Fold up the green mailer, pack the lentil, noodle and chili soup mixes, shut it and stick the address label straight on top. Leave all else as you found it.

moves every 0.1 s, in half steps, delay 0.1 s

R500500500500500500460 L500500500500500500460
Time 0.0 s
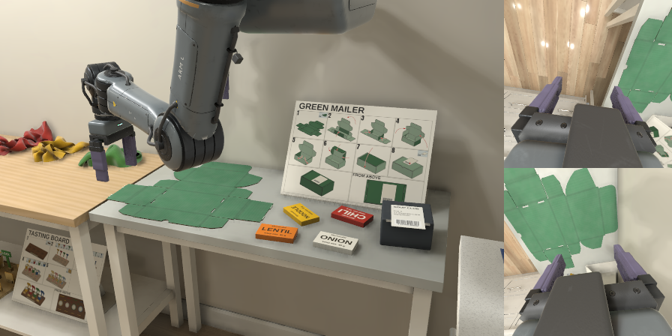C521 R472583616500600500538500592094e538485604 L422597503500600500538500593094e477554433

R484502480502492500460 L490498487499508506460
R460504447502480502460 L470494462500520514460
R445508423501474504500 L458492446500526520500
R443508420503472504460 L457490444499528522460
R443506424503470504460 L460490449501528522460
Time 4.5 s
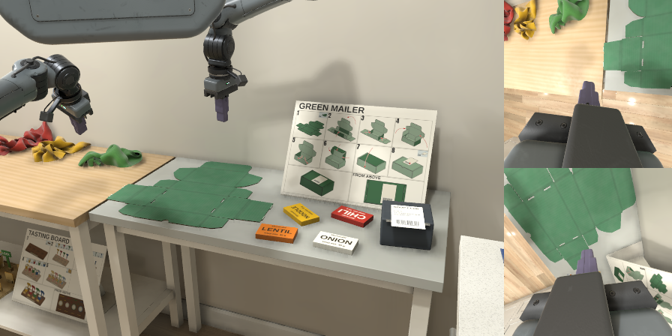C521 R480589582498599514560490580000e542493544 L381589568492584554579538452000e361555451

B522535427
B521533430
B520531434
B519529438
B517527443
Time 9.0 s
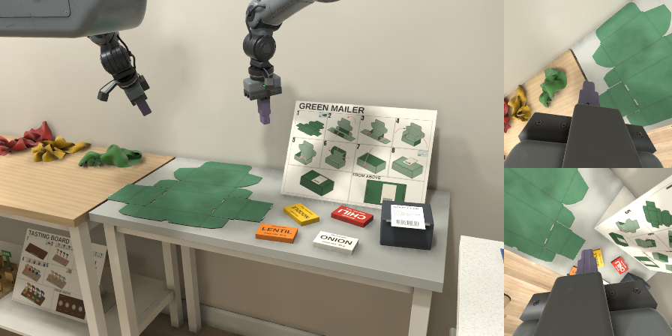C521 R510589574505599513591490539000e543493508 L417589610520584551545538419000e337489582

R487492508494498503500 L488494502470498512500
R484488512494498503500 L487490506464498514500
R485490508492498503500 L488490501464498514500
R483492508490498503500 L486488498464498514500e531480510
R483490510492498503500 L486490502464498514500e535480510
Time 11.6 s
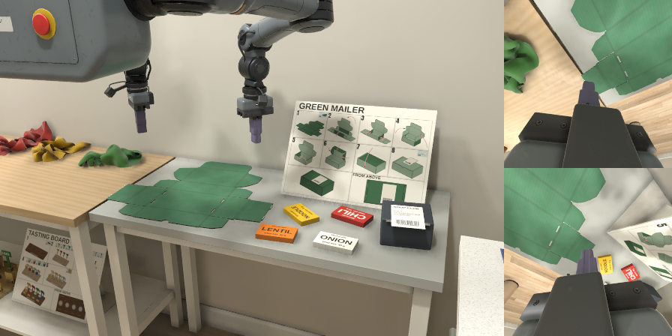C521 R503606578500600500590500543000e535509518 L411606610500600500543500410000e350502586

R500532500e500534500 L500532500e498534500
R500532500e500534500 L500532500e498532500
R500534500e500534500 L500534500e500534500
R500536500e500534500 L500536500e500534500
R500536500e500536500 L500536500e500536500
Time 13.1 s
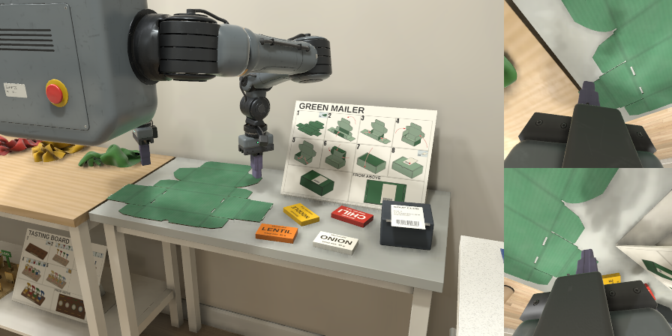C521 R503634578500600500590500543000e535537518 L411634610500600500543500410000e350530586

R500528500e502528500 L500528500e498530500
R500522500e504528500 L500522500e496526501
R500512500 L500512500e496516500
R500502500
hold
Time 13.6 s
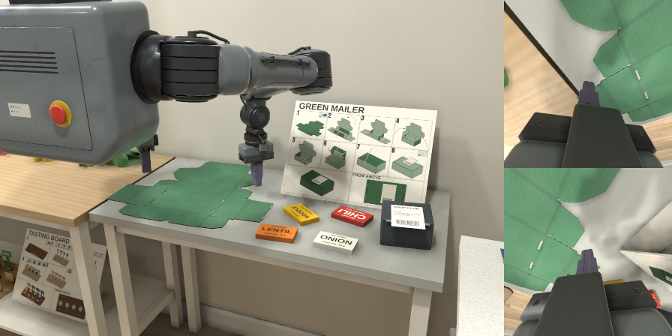C521 R503639578500600500590500543000e535544518 L411639610500600500543500410000e350538586

hold
hold
hold
R498536502 L506536499
R494568503 L510568497
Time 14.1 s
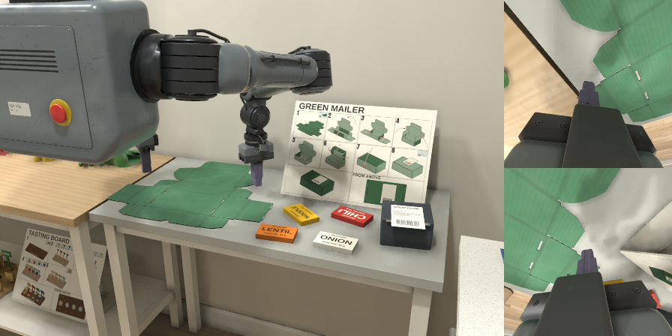C521 R503642578500600500590500543000e535546518 L411642611500600500543500410000e351539586

R494558499 L507558495
R498528500500500500500 L502528498
R500510502 L501510504
hold
hold
R491504505 L502504502
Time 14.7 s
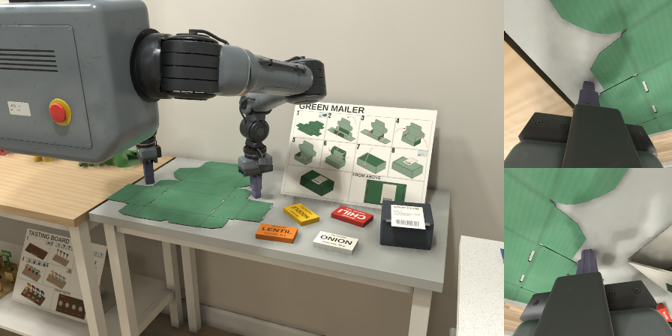C521 R502650578500600500590500543000e532550519 L412650610500600500543500410000e354543586

R483502510 L504502502
R474500513 L510500499
R479500509 L514500498500500498500
R490498503 L510498497
R490494503 L510494497
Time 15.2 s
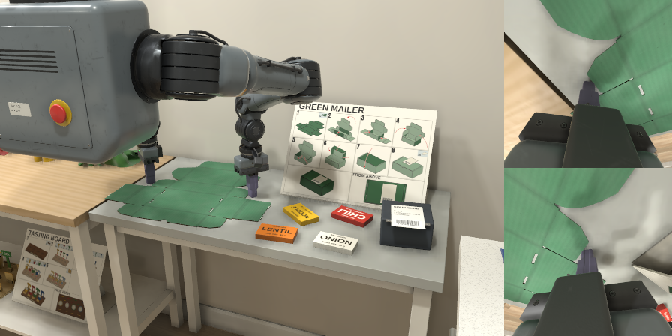C521 R499650579501600499590499543000e530550521 L413650610499600500543500410000e355544586

R489480505 L513480496
R487466506 L515468496
R481462508 L519462494
R481468508 L519466494
R498492502 L502492498e498490502
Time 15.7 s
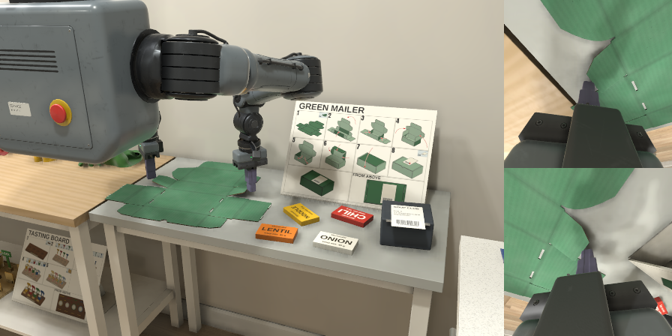C521 R498644580501600499590499543000e531547522 L414644609499600500543501410000e354541586

R515518496 L485520504
R517536492 L481536506
R511538493 L488538502
R498524500 L504522499
R485502506 L517502496
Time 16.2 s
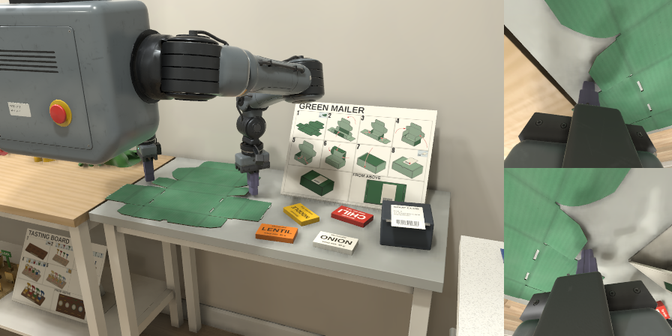C521 R500649579500600500590500543000e531550520 L412649610500600500543500410000e354543586

R485482508 L517482496
R483468508e497478510 L517468496
R477462509 L523464493
R472464511500496502500 L527464491500504498500
R466468514500484502500 L533468490500516498500
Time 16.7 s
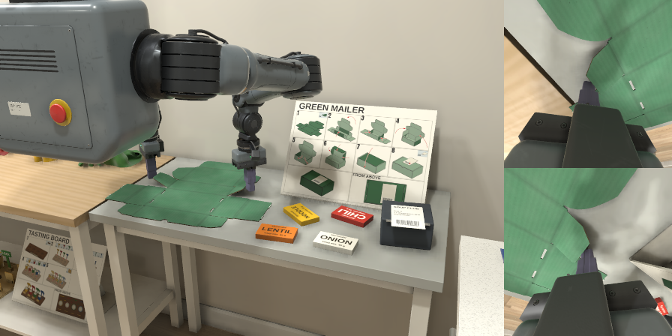C521 R497643580501600500590499543000e530547522 L416643609499600500543500410000e355541586

R462474517502470502500e479474524 L540474489500528500500
R455480521502464502500e470468531 L548480488498536500500
R453488520500464500500e464476528 L550488486498538500500
R451496522500464500500e458492529 L550496486500536500500
R451506524500464500500e454498527 L550506486500536500500
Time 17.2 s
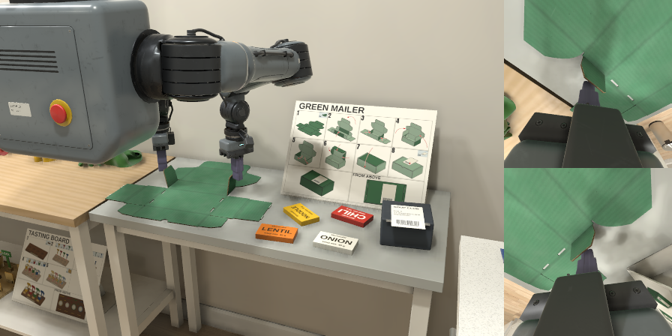C521 R487637585500600500576500565000e523540528 L427637606500600500518500402000e363537587

R455520521500464500500e455504523 L548520488500536498500
R461530519500464500500 L544530489500534498500
R472536515500468500500 L531536492500532500500
R481534510500474500500 L521536495500528500500
R489528505500482500500 L512528498500518500500
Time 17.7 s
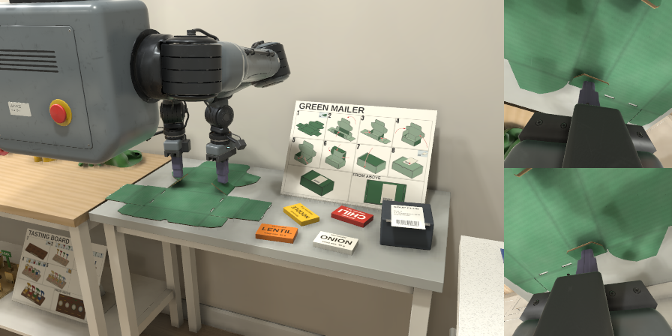C521 R475643590500600499550501586000e511542535 L439643603500600499485499401000e376539586

R494520503502488500500 L506520499500510500500
hold
R500502500
hold
hold
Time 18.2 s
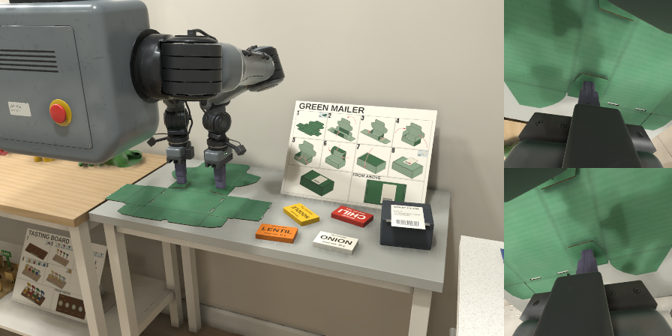C521 R474647591500600500541500591000e508544536 L441647603500600499475499403000e380541585

R505456493 L492456497e481464506
R510414481500502500500 L481414494
R520418468500510500500e555444481 L465418488500492500500
R526448449498520500500e556450475 L446448477500480500500
R531476431498530502500e565472462 L432476467500470500500
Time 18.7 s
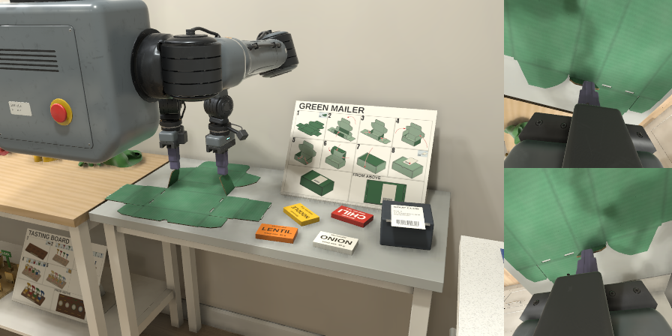C521 R477632586500600500546499589000e516536533 L435632601500600500480500402000e372532587

R534496424498536502500e568494454 L426496463498466500500
R534508418498536500500 L423508458498464500500
R529514415500536500500 L423514452500464500500
R518522405500534500500 L425522438500464502500
R509526398498534500500 L428526429500466502500e437518486
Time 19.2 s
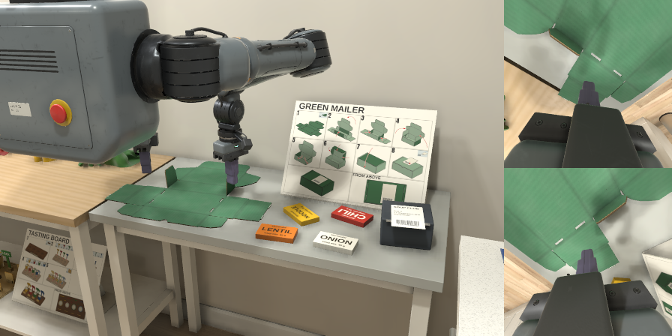C521 R485633564500600500573500568000e534534521 L414633589500600500513500401000e349533586

R505532398498532500500 L433530423500468500500e437516484
R500534401500528500500 L437534424498472500500e444520483
R493546408500524500500 L445546425498476500500
R490552422498520500500 L458552432500480500500
R492534455498512502500 L477534461
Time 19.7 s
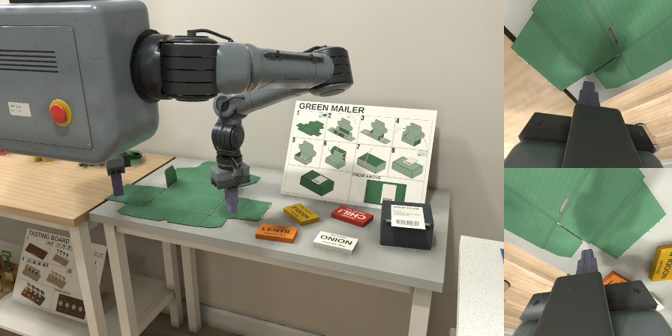C521 R485645535500600500590500544000e545545507 L396645566500600500542500409000e332542581

R499510488 L493510489500496500500
L501500504
hold
hold
hold
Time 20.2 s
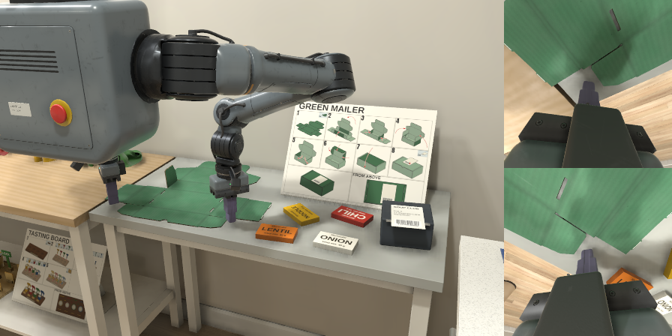C521 R485646533499600499590501543000e545546506 L395646565501600500543500410000e331543580

R500514502502498498500 L506514497500500502500
R498526504 L511526493
R492520503e488508513 L515518490
R485506504 L517504492
R485500506 L512498498
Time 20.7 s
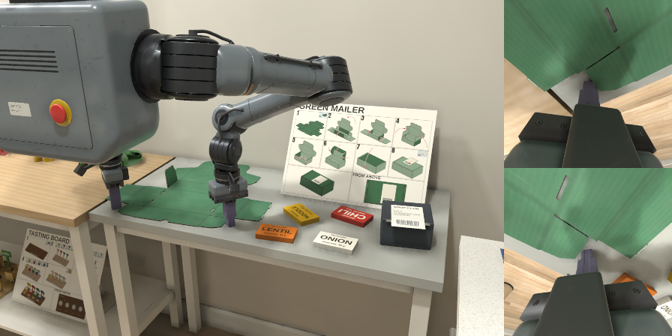C521 R484650533501600500590499544000e543547508 L398650563499600500543501410000e336545582

R487494504 L508494499
R485482506 L508480497
R485468506 L513466496
R483462508 L519462494
R483468508 L519468494
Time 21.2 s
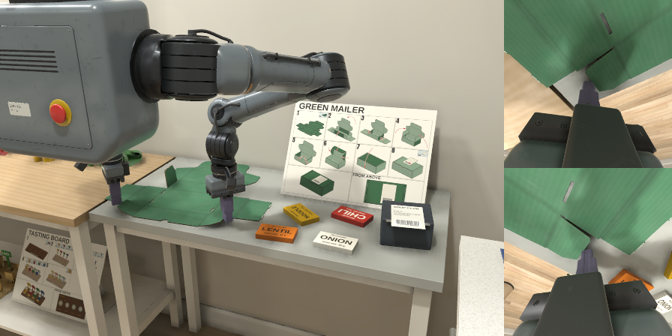C521 R483645534502600500590499544000e543546509 L398645563498600500543501410000e336544582

R498492502 L504492500
R515518494 L485518506e481500494
R517536492 L481536506
R511538495 L490538503
R498522502 L504524499
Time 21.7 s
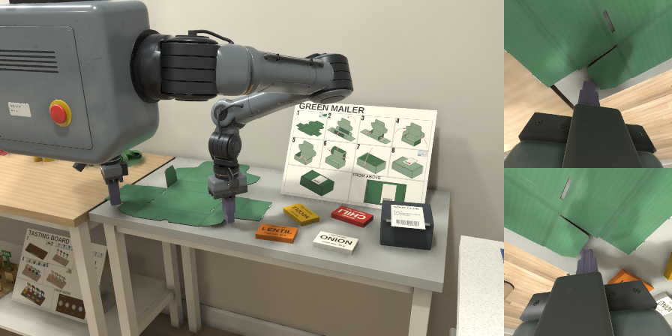C521 R484648533500600500590500544000e545546507 L397647564499600500543500410000e335543582

R485502506 L517502496
R483482508e488488519 L517482496
R481468508 L517468496
R477462509 L521464495
R472464511500496502500 L527464491498502498500
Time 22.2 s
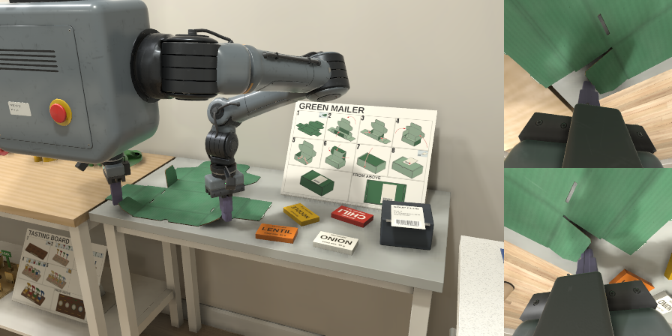C521 R482645534501600500590499543000e543545509 L399645563499600500543501410000e337543582

R468468514500484502500 L533468490498516498500
R462474517502470502500e473468537 L539472491500530498500
R455480521502464502500e460462547 L546480488500536500500
R453486522500464500500e456476547 L550488488500536500500
R453496522500464500500e457490541 L552496486500536500500
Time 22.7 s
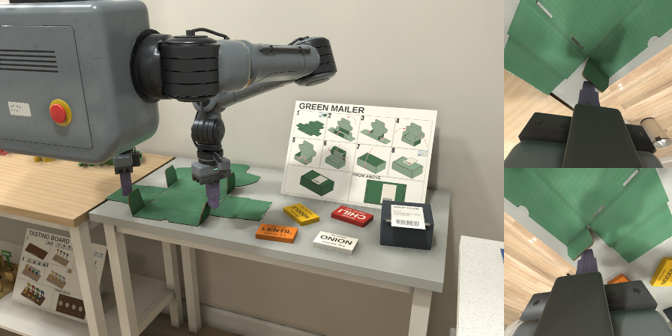C521 R471637539500600500576500565000e534537521 L411637560499600500519500402000e349539586

R451506520500464500500 L552506486500536500500
R455520521500464500500 L548520488498536500500
R461530519500464500500 L541530491498536500500
R470536514500468500500 L531534494500532498500e541514497
R481536510502474500500 L523536495500526498500
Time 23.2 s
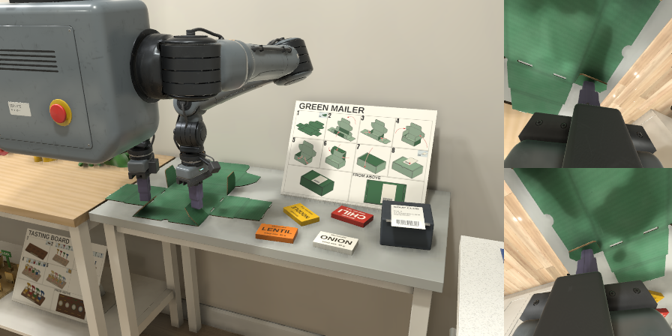C521 R460642544501600500552500585000e524539528 L422642557499600499488499401000e362542587

R489528507502480500500 L512528498500518500500
R496518503500488502500 L506518499500512500500
L504508500
R500502500
hold
